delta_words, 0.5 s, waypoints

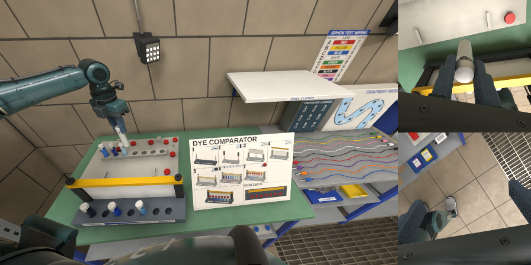R 400 574 -15, 8 94 32, 96 1 -28, 110. L -300 342 428, -1 100 1, 94 2 -34, 24. Base. Head 15 40. Camera 1438, 0 64 76, 100 0 0

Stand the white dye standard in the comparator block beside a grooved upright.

R right 0 L right 111 down 16 near 160 tipnear 1 cw 1 close 24 B500500500
